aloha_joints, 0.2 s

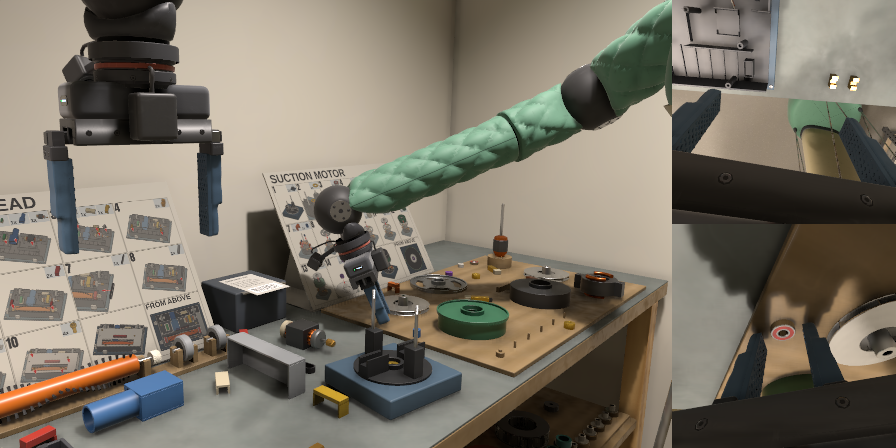R joints 63 26 -97 80 73 -91 14, 719 -121 847, -28 -29 -91, 72 -70 0, 35. L joints 50 85 -72 139 71 -78 55, 456 407 1107, 0 0 -100, 0 -100 0, 110. Torso joints 930. Base. Camera -29 580 1204, 77 -61 -18, -62 -79 1
[0.870, 1.491, -1.262, 2.418, 1.232, -1.355, 0.955, 1.00, 1.092, 0.451, -1.694, 1.401, 1.274, -1.587, 0.240, 0.31, 0.930, 0.000, 0.000, 0.000]

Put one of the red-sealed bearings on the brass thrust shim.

[0.870, 1.491, -1.262, 2.417, 1.233, -1.355, 0.955, 1.00, 1.092, 0.449, -1.694, 1.396, 1.275, -1.588, 0.237, 0.00, 0.930, 0.000, 0.000, 0.000]
